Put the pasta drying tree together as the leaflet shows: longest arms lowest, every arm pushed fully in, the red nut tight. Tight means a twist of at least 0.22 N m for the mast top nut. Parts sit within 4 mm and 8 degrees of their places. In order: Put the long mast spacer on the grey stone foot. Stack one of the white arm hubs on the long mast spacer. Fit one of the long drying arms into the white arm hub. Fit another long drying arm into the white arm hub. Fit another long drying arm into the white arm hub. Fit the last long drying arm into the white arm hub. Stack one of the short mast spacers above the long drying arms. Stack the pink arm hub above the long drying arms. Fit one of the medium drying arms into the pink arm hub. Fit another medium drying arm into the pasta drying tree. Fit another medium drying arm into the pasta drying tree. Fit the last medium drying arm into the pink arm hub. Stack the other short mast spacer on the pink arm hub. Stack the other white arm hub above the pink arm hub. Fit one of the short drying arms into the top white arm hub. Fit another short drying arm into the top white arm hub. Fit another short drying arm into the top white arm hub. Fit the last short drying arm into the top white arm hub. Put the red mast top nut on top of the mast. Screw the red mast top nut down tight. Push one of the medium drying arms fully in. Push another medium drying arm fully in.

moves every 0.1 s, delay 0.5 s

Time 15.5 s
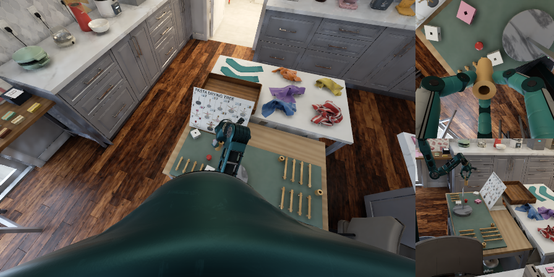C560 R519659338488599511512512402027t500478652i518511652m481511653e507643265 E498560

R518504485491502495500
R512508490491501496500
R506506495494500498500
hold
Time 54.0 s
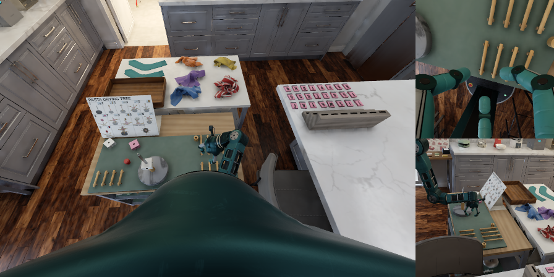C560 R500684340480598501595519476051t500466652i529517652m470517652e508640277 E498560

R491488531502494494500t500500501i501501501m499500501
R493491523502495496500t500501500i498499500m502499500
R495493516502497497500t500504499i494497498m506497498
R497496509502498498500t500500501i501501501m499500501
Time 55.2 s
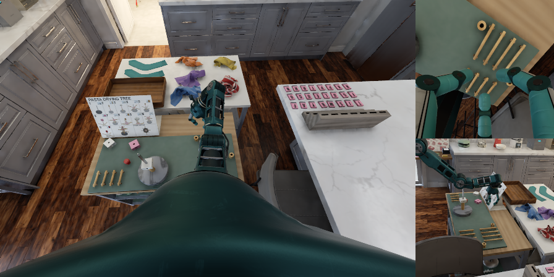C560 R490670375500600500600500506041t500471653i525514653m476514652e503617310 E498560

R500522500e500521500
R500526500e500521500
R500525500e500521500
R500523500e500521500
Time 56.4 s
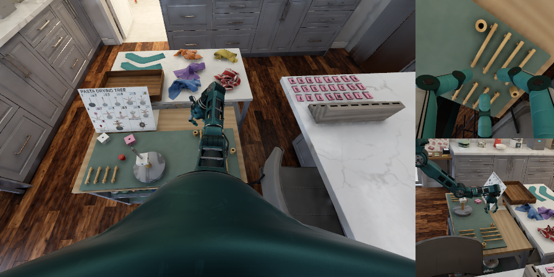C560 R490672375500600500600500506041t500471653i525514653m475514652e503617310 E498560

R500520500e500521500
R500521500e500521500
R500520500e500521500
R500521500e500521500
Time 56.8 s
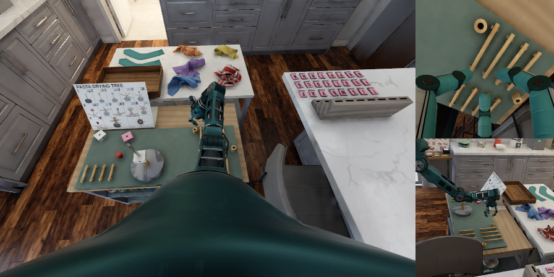C560 R490672375500600500600500506041t500471653i525514653m475514652e503617310 E498560

R500521500e500521500
R500521500e500521500
R500520500e500521500
R500520500e500521500
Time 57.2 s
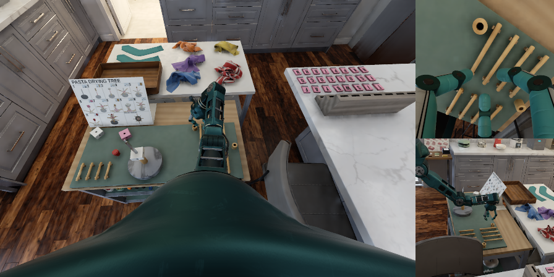C560 R490672375500600500600500506041t500471653i525514653m475514652e503617310 E498560

R500519500e500521500
R500517500e500521501
R500512500e500517501
Re500509501
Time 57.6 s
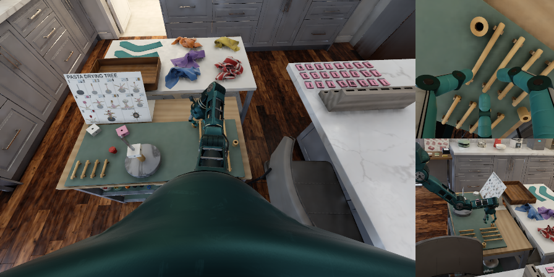C560 R490672375500600500600500506041t500471653i525514653m475514652e503617310 E498560

R500501500
hold
hold
hold
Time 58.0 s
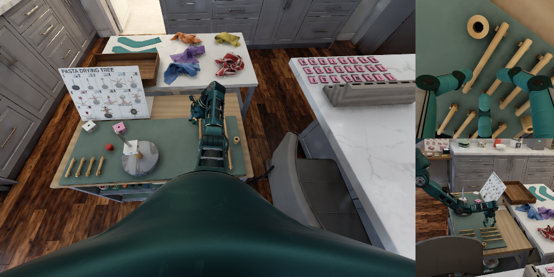C560 R490670375500600500600500506041t500471653i525514653m475514652e503617310 E498560

R499509498
R498518496
R498523496499501500500
R499522498
R500518499
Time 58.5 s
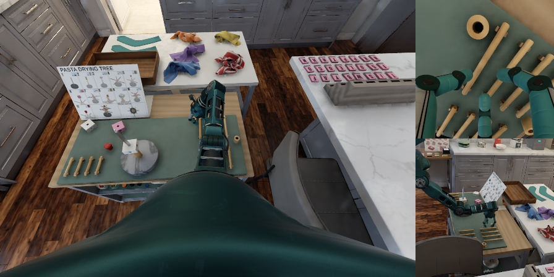C560 R490670375500600500600500506041t500471653i525514653m475514652e503617310 E498560

R500513499
R500507500
R500503500
hold
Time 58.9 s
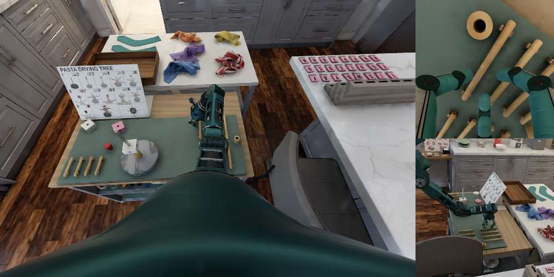C560 R490677374500600499600500505041t500471653i525514653m475514652e503618309 E498560

hold
Rt500503500i497498500m502499500
Rt500509500i492495500m507496500
Rt500512500i489494500m510494500
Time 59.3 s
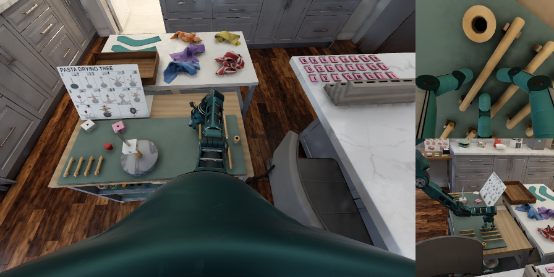C560 R490681374500600499600500505041t500471653i525514653m475514652e503618309 E498560

Rt500508500i493496500m507496500
Rt500504498i494496497m505497498
Rt500508495i489494493m510494494
Rt500514492i484491489m516491490
Rt500514493i486492491m514492491
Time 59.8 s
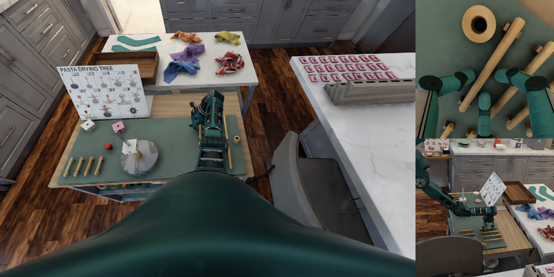C560 R490682374500600500600500505027t500479653i519511653m480511652e503618309 E498560

Rt500515493i488493493m511494494
hold
R500498500i491495495
R500489500
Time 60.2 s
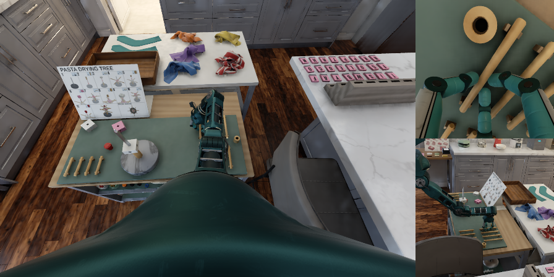C560 R490682374500600499600500505010t500482651i509505648m491505648e503618309 E498560

R499479500
R497470500501505500500
R491466499502509500500
R474465498502507498500
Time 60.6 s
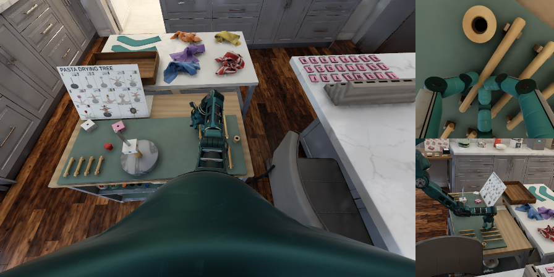C560 R490681374500600499600500505006t500481652i506504647m493504647e503618309 E498560

R456468498501502496500
R443474498500499494500
R439481497499497494500
R437486496499496495500
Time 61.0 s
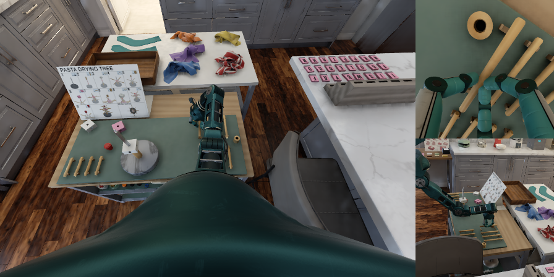C560 R488670374500600501600500499006t500481652i506504647m493504647e502620307 E498560

R438489495500495495500
R438490493501495495500
R437491491501495495500
R437492488501496495500
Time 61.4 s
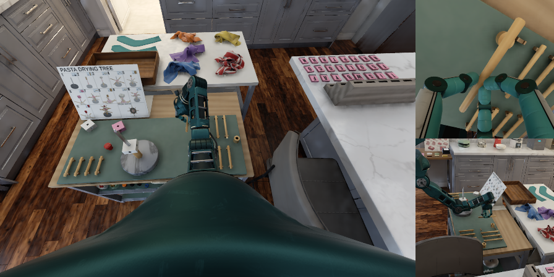C560 R468659372507600502600493499006t500481652i506504647m493504647e490618308 E498560

R439493485501496495500
R444493482501495496500
R450494480501495497500
R460495480500495497500
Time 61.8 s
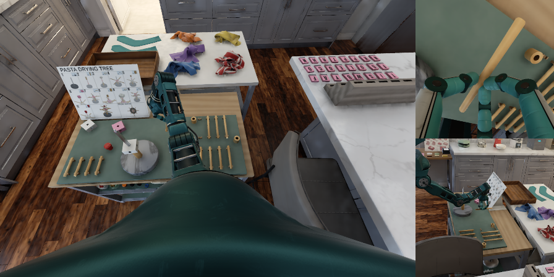C560 R442655370515599503599485505006t500481652i506504647m493504647e474612310 E498560

R470496481499496497500
R478497485499496498500
R485499488499497499500
R492499494
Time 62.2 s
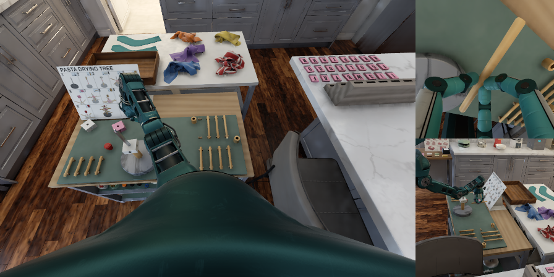C560 R419652363521598505597478512006t500481652i506504647m493504647e459605308 E498560

hold
hold
R501500500
hold
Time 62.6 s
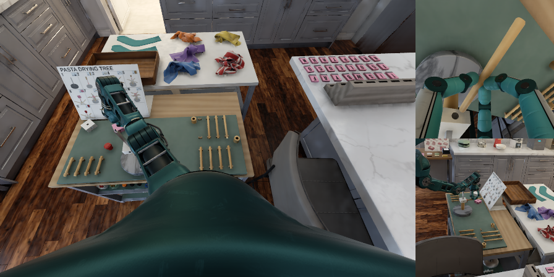C560 R409651356525597505595475517006t500481652i506504647m493504647e452601305 E498560

hold
R501500498500501499500
R503499497500502499500
R503499496500502499500
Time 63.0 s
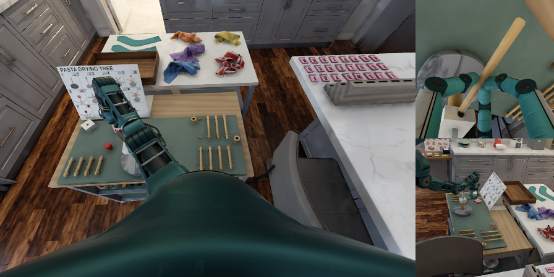C560 R408651356524597505595475517006t500481652i506504647m493504647e451601305 E498560

R502499496
R501500496
R501500496
R501500496
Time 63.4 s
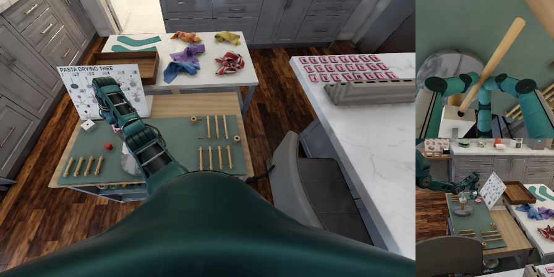C560 R408651355525597504595474516006t500481652i506504647m493504647e452602305 E498560

R501500496
R501500495
R501500495
R500500494
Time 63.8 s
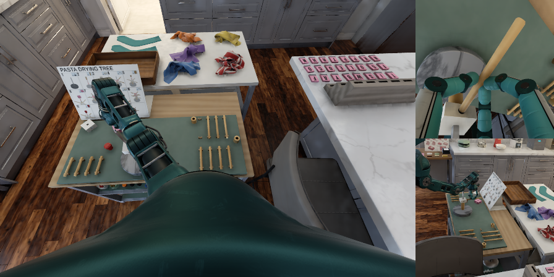C560 R409651353526597504595474515006t500481652i506504647m493504647e452604304 E498560

R500500495
R500501495498499499500
R500501496497499499500
R500501496
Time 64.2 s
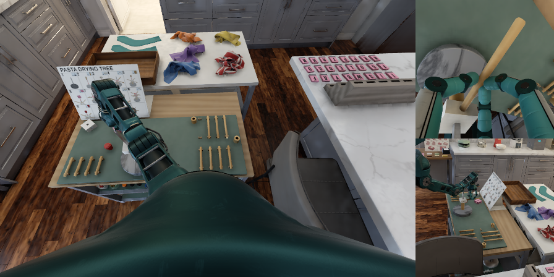C560 R409651352526597504595474515006t500481652i506504647m493504647e452606302 E498560

R501501496498500500500
hold
hold
hold
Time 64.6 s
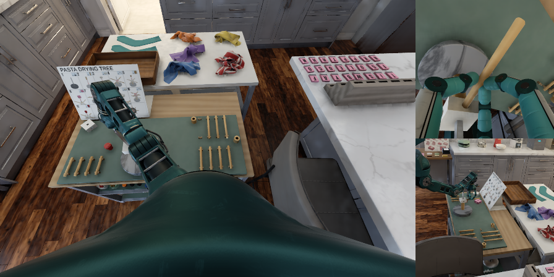C560 R409651349527596502595473517006t500481652i506504647m493504647e452606302 E498560

Rt500514494i493496496m506497497
Rt500507497i501500501m499501501
R500501500t500499499i510505504m490506504
R499501500t500496500i513507505m488507505
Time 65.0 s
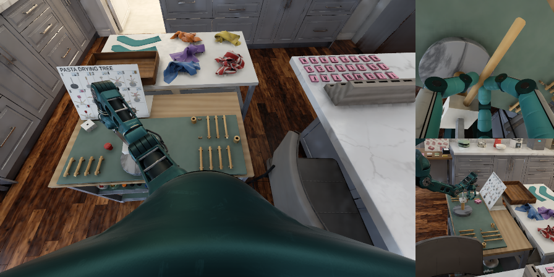C560 R410652348527596501595474517006t500481652i506504647m493504647e452606302 E498560

R498499501i513508505m487508505
R498497502t500497501
R497489503i503501501m497502501
R495480504500500501500m501500500
R496471508497498504500i499499500
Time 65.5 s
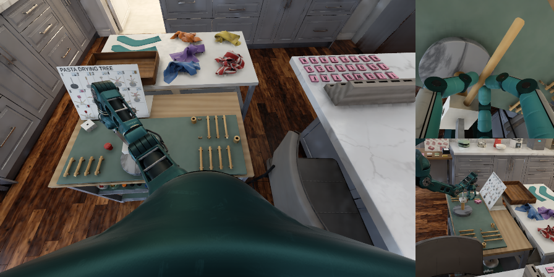C560 R409652349527596500595474517017t500480652i513508650m487508650e452606302 E498560

R503469512493496507500t500501500
R524477519490497509500
R545489524489499509500
R559502524491502507500
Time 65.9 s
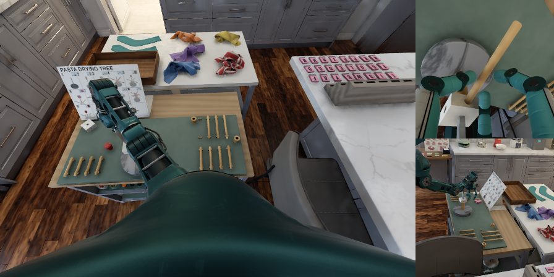C560 R408647350526596501595474517031t500477652i521512653m480512653e451603303 E498560

R563509521493504504500
R563515518495505502500
R561516517497505501500
R562518515498505501500
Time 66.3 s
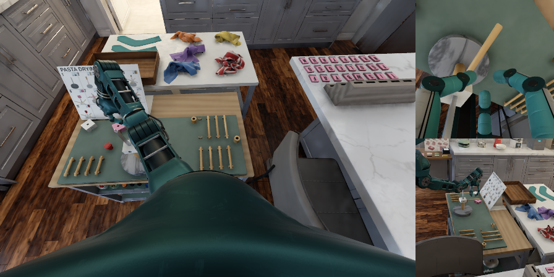C560 R416638356516598490596487523028t500478652i520511653m481511652e458597312 E498560

R563519514500505501500
R563520513501505502500
R562520511502505502500
R561521510504504502500
